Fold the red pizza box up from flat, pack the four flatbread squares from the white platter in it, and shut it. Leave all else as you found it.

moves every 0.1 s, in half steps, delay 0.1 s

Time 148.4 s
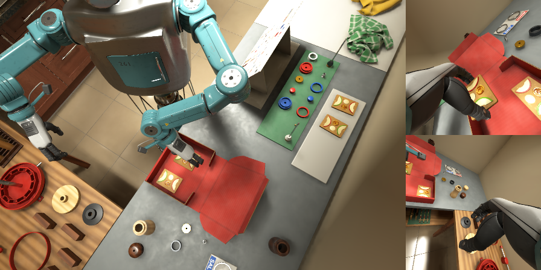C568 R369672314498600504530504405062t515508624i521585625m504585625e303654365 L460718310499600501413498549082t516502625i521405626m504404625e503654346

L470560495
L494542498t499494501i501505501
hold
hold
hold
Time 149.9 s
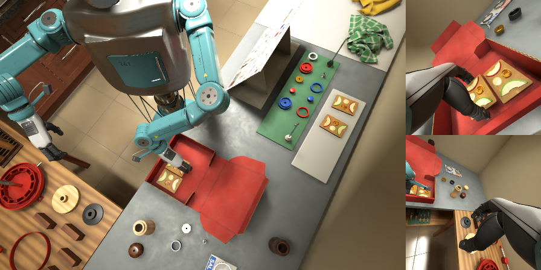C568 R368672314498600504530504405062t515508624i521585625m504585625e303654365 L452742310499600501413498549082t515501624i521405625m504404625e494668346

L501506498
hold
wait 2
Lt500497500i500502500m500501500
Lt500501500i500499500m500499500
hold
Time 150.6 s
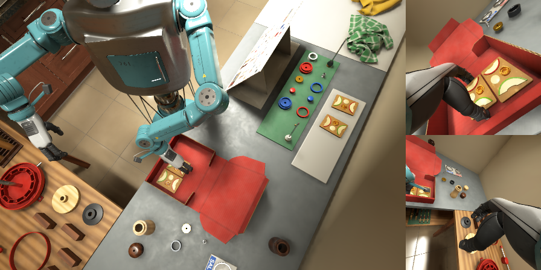C568 R369672314498600504530504405062t515508624i521585625m504585625e303654365 L452743310499600501413499549082t515502624i521405625m504405625e494668346

Lt500502500i500498500m500498500
Lt500502500i500498500m500497500
Lt500502500i500497500m500496500
Lt500507499i500496500m500490500
Lt500509498i500491498m500486498
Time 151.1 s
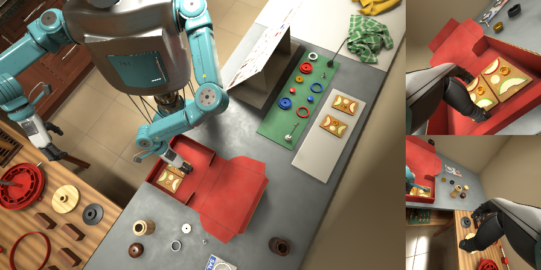C568 R369672314498600504530504405062t515508624i521585625m504585625e303654365 L452743310499600501413498549089t515506624i521401625m504401625e494668346

Li500492498m500486497
Lm500494499
Lm500501501
L500500500m500504501
hold
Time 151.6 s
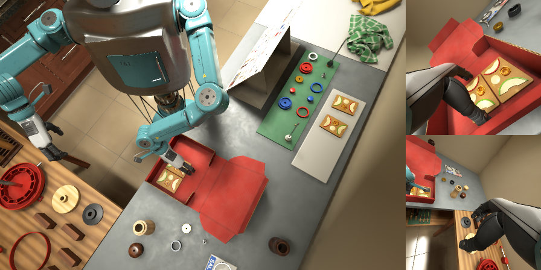C568 R369672314498600504530504405062t515508624i521585625m504585625e303654365 L452743310499600501413498549096t515513622i521393623m504389624e494668346

Lt500502500
hold
L501498498
L504480498t501501500
L505448496
L504428498t500499500
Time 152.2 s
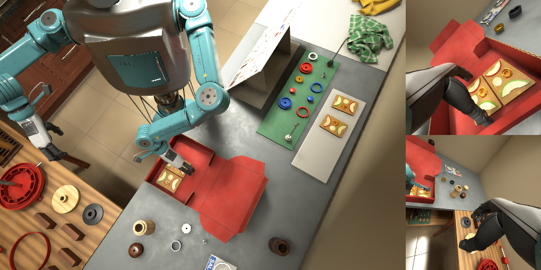C568 R369672314498600504530504405062t515508624i521585625m504585625e303654365 L453739309498600501413498549096t516515622i521393623m504391624e495665345

L500426500
L499430502e512456496
L500432500e508452495
L500448500e502458497
L500474500
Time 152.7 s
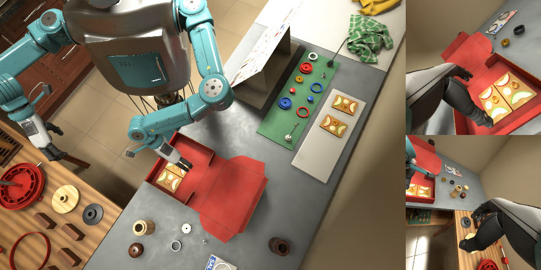C568 R369672314498600504530504405062t515508624i521585625m504585625e303654365 L453721309498600500413498549096t515514622i521393623m504391624e498654344

hold
hold
hold
B497502500
B486509500
B473517501
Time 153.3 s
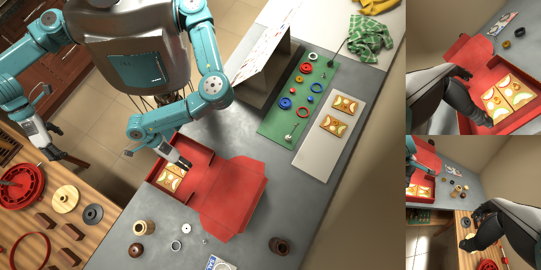C568 R369673314498600504530505405062t515508624i521585625m504585625e304654367 L454720310499600501413498549096t515514622i521393623m504391624e499653347

B463524501
B458527501
B460526501
B467521501
B479513500
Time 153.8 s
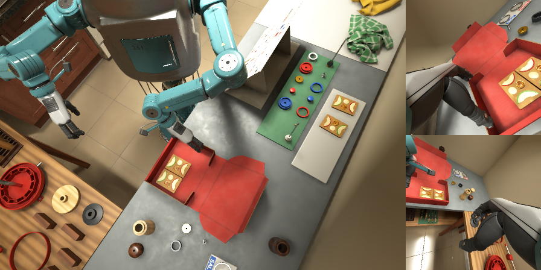C568 R382672336498600504531504405062t515508624i521585625m504585625e317654388 L467720332498600500413498548096t515514622i521393623m504391624e512653368

hold
hold
hold
hold
hold
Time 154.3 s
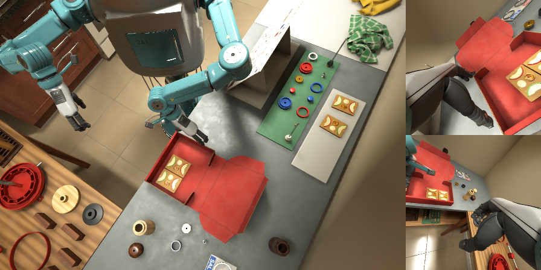C568 R384673338498600504530505405062t515508624i521585625m504585625e318654390 L468720334499600501413498549096t515514622i521393623m504391624e513653370

hold
hold
hold
hold
hold
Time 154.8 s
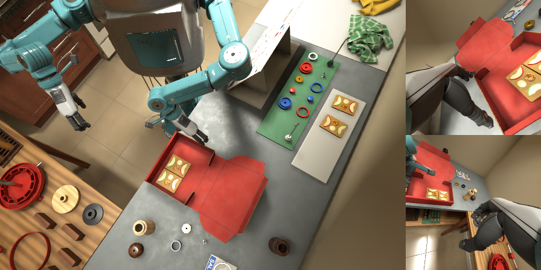C568 R384672339498600504530504405062t515508624i521585625m504585625e318654390 L469720335498600501413498549096t515514622i521393623m504391624e513653370

L534494502
L570484506500502500500
L593470509
L600460511500504500500e590466540
L602456510e594464550
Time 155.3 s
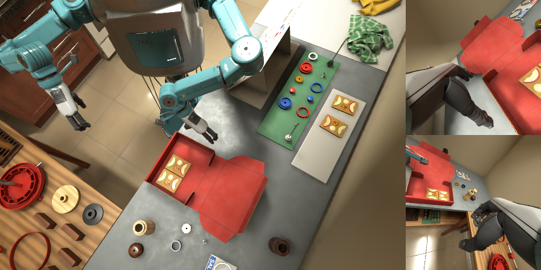C568 R384672339498600504531504405062t515508624i521585625m504585625e318654390 L483716336498600500413498549096t515514622i521393623m504391624e530649376

L604456511501504498500e587468557
L606460512e583474564
L604458511500502500500
L604460511500502500500
L605456509498504499500
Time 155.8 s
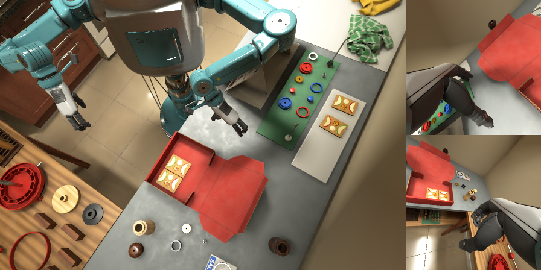C568 R384672339498600504531504405062t515508624i521585625m504585625e318654390 L511705339498600501415498552096t515514622i521393623m504391624e552643394

L605458509
L606462512501502498500
L607468510501502498500
L610472510500504500500
L611478511
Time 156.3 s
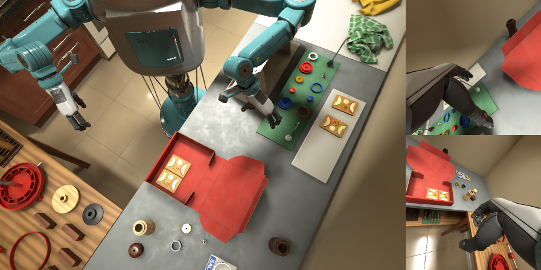C568 R384673339498600504530504405062t515508624i521585625m504585625e318654390 L542694342499600500417499555096t515514622i521393623m504391624e565643415

L612484514499502497500
L611490511499504497500
L611498511
L613500512500504500500
L613500512
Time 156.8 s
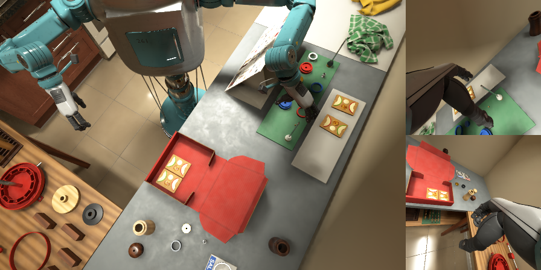C568 R384672339498600504530504405062t515508624i521585625m504585625e318654390 L569692345499600501418499557096t515514622i521393623m504391624e570646431

L613498512498502499500
L611498511498504499500
L611508511499504497500
L610526513
L597554511499502497500
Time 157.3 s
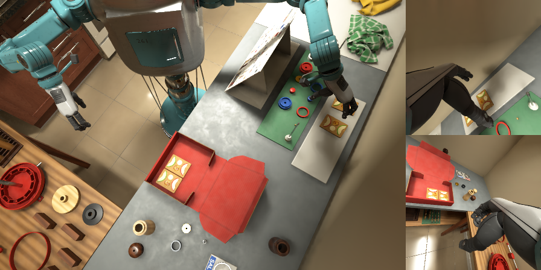C568 R384672339498600504530504405062t515508624i521585625m504585625e318654390 L598693348499600500420499560096t515514622i521393623m504391624e570648436

L580578508
L565594505500502500500
L554600504500502500500
L536606503
L516608501e494514461
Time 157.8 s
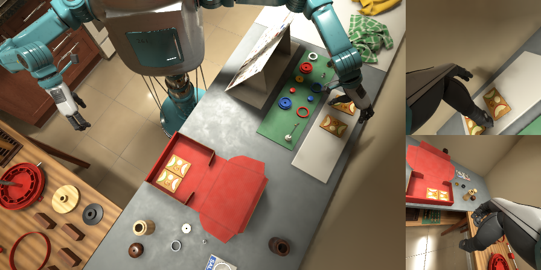C568 R384672339498600504530504405062t515508624i521585625m504585625e318654390 L618714350500600501421499561096t515514622i521393623m504391624e569651430

L501600498
L499582497498500499500
L497552501
L497518501
L497502501
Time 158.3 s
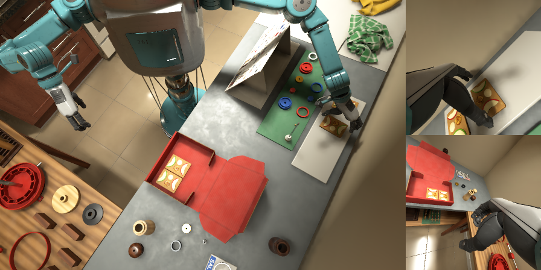C568 R384672339498600504530504405062t515508624i521585625m504585625e318654390 L619735350500600500421500561096t515514622i521393623m504391624e568655423

hold
L500500500
L500510500
L500528500
L499538502
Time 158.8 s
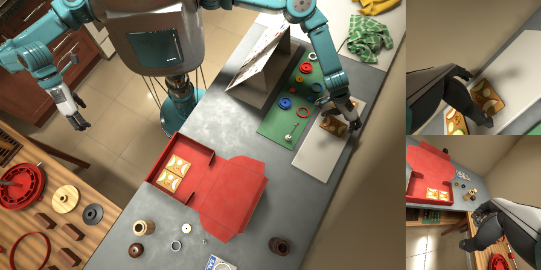C568 R384672339498600504530504405062t515508624i521585625m504585625e318654390 L618736351500600500421500561096t515514622i521393623m504391624e567656422

L500536500
L500524500
L500512500
hold
hold
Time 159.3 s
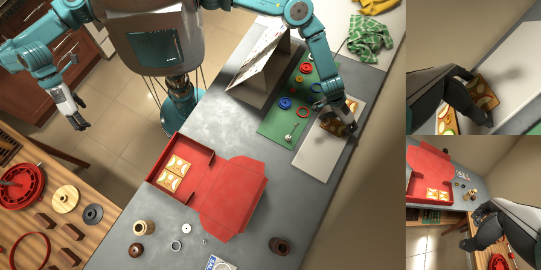C568 R384672339498600504530504405062t515508624i521585625m504585625e318654390 L618742351500600500421500561096t515514622i521393623m504391624e566658419

Lm501501501
hold
hold
Lt500495502i500505502m500505501
Lt500490502i500510502m500511501
Lt500489502i500511502m500512501
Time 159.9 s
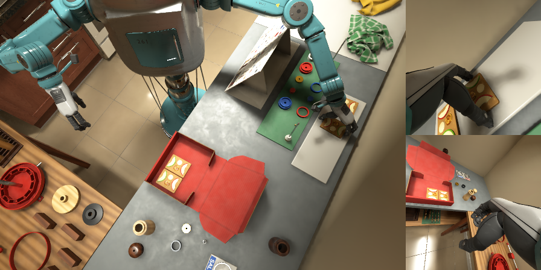C568 R384672339498600504530504405062t515508624i521585625m504585625e318654390 L618742350501600499421501561096t515512623i521395624m504392624e566658419

hold
Lt500499501i500499500
Lm500506501
hold
Lt500496501i500504501m500502501
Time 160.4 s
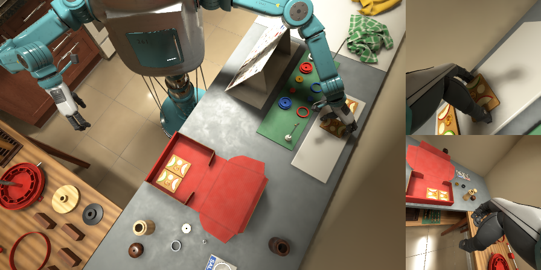C568 R384672339498600504530504405062t515508624i521585625m504585625e318654390 L619742350501600499421501561093t515507624i521399625m504400625e566658419

Lt500491501i500506501m500503500
Li500506501
hold
Lm500504501
Lt500494501
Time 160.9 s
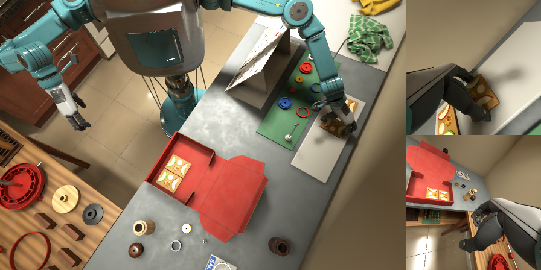C568 R384672339498600504530504405062t515508624i521585625m504585625e318654390 L618742350501600499421501561089t515504625i521402626m504400625e566658419

Lt500494501i500505501m500505501
hold
L499500502
L499470502
L499436502
L502404501
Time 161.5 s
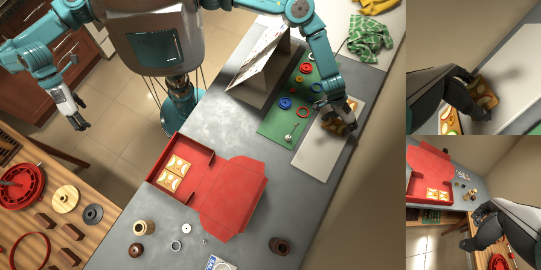C568 R384673339498600504530504405062t515508624i521585625m504585625e318654390 L618736350500600500421500561086t515504625i521403626m504403625e568655423

L503392502
L491388499
L476392497
L459396493
L444400491500498500500
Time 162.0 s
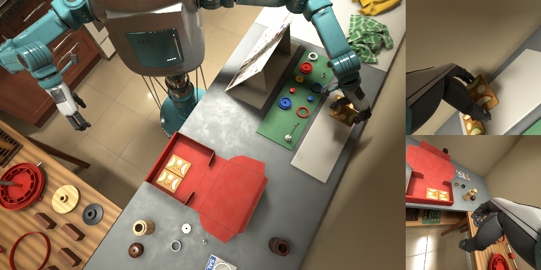C568 R384672339498600504530504405062t515508624i521585625m504585625e318654390 L614707350500600500421500561085t515504625i521404626m504403625e570650433

L429410489
L417426486502498501500
L404454484502498501500
L391480481502496501500t501494501m500501500
L387498481
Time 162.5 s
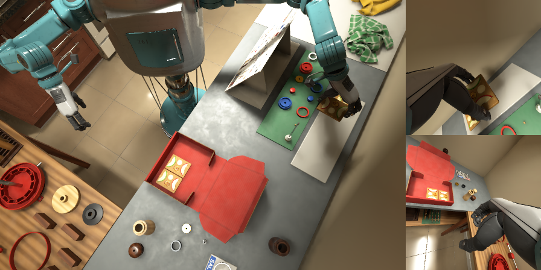C568 R384672339498600504530504405062t515508624i521585625m504585625e318654390 L591691346500600500419500559085t515503625i521404626m504403625e570648435

Re501500498 L387504481501498503500e496488472
L389504482501498503500e494484465
L390498480e490482456
L389500482502496501500e486484447
L390502483e482482442
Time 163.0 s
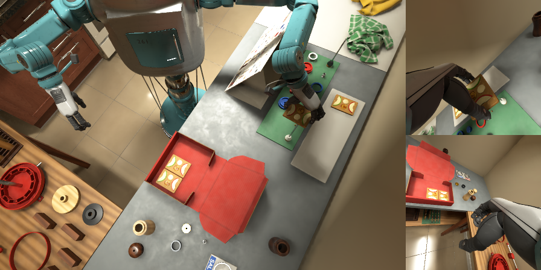C568 R384672339498600504530504405062t515508624i521585625m504585625e318654390 L562691341500600500418500557084t516503625i521404626m504403625e568644424

L390508483
L391510481499498502500
L391518481499496502500
L391524481502496501500
L393528482e451490420
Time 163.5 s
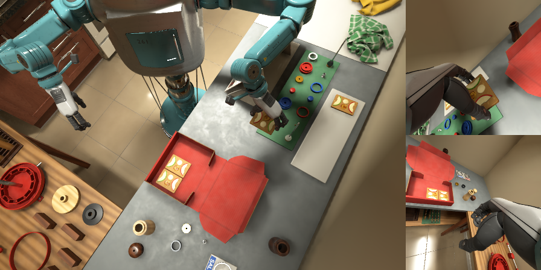C568 R384672339498600504530504405062t515508624i521585625m504585625e318654390 L533695337500600500416499555084t516502625i521404626m504403625e560641406

L395532483502498501500t499496500i499503500m500502500e446492424
L396536484499498502500e437504423
L397540483499496502500e432514424
L397542483t500494501i500504500m500503500e428514431
L399540484
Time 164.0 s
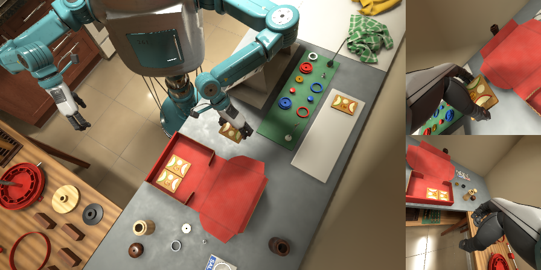C568 R384673339498600504530505405062t515508624i521585625m504585625e318654389 L505705332499600501415499552084t515502625i521404626m504403625e543642386

L398538485500498500500
L398542485
L396540482499498502500e408526451
L396538482499496502500e403524458
L395536483e396528466
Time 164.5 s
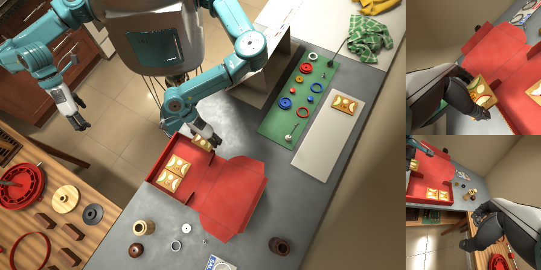C568 R384673339498600504530505405062t515508624i521585625m504585625e318654390 L478716328499600501414499550083t515502625i521405625m504404625e520649372

L398536485500498500500e397530476
L431550490
L468560494
L492542497499500502500
hold
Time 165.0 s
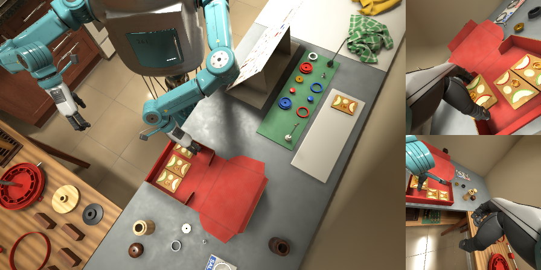C568 R384673339498600504530504405062t515508624i521585625m504585625e318654390 L463728325499600501413499549083t515502625i521405625m504404625e503658369

hold
hold
L503530499
L503558499
L492562505
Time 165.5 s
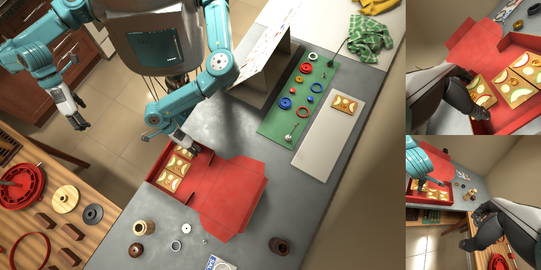C568 R384672339498600504530504405062t515508624i521585625m504585625e318654390 L463734325499600501413498549083t515502625i521405625m504404625e502661369

L483548508
L487538506
L498532503e487514501
L503518499
L501506498i500504501
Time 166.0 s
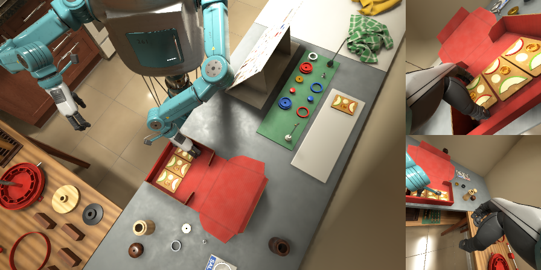C568 R384672339498600504530504405062t515508624i521585625m504585625e318654390 L461743326499600501413498549083t515502625i521405625m504404625e499667370

hold
hold
Lt500497500i500502500m500501500
Lt500499500i500500499m500501500
Lt500501500i500499500m500499500
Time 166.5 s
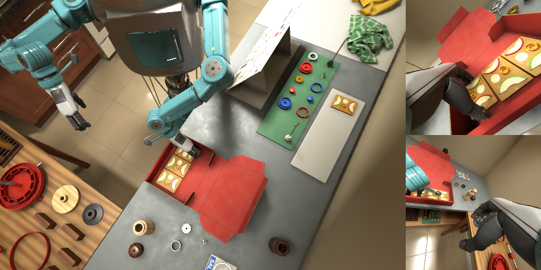C568 R384672339498600504530504405062t515508624i521585625m504585625e318654390 L461743326499600501413499549083t515502625i521405625m504404625e499667370

Lt500502500i500498500m500498500
Lt500502500i500497500m500497500
Lt500502500i500497500m500496500
Lt500508499i500493500m500489500
Lt500509497i500491498m500489499
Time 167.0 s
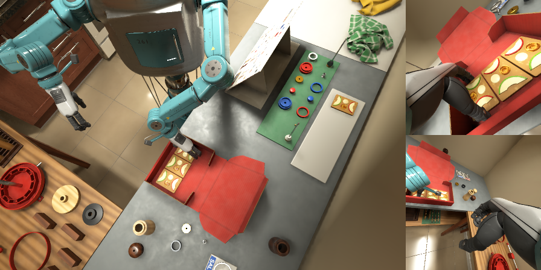C568 R384672339498600504530504405062t515508624i521585625m504585625e318654390 L461743326499600501413498549093t515507624i521399625m504399625e499667370

Lt500506498
Lt500503499m500497499
Lm500501500
Lm500501500
Lt500501499
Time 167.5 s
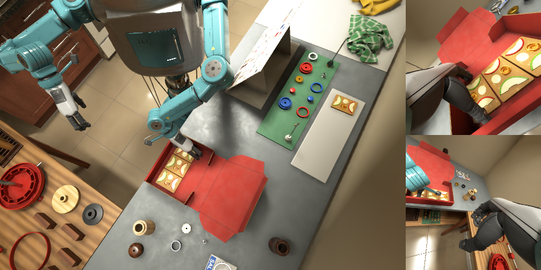C568 R384672339498600504530504405062t515508624i521585625m504585625e318654390 L461743326499600501413498549096t515513623i521393623m504392624e499667370

hold
L503500499
hold
L504480498
L504450498
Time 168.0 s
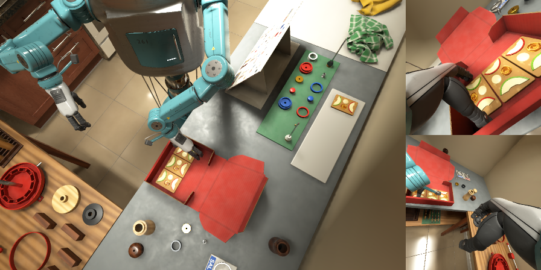C568 R384673339498600504530504405062t515508624i521585625m504585625e318654390 L461742326499600501413498549096t515514622i521393623m504392624e499666370

L500422496
L490406496e505446492
L508408503e524444496
L550424515e563450504
L587444524e596460516
